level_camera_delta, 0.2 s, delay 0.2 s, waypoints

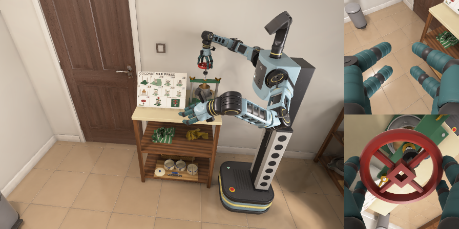R 259 554 1529, 0 100 1, 55 1 -84, 99, tips 19 -58 132, 19 58 133, -19 57 133, -19 -58 133. L 58 469 691, -65 56 51, 62 -1 79, 25, tips 19 20 131, 19 -21 131, -19 -21 131, -19 20 131. Base. Camera 907, 0 56 83, 100 0 0

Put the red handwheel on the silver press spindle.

R507506486498492500485t500524503i500461501m500462501r500539501 L500500500500500500499t500500500i500500499m500499500r500500500 B500500500
